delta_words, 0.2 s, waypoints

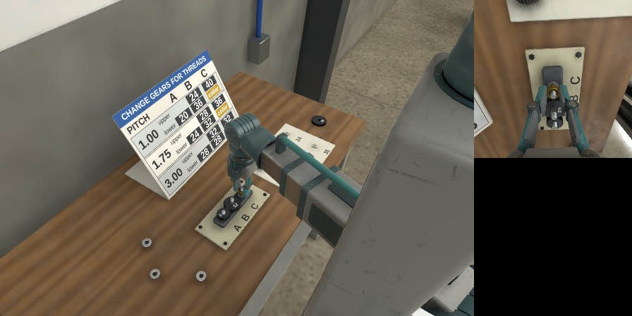R 18 770 596, 0 100 0, 81 0 -58, 21. Camera 833, 0 73 68, 100 -1 0

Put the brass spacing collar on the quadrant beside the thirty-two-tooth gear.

R down 8 close 10
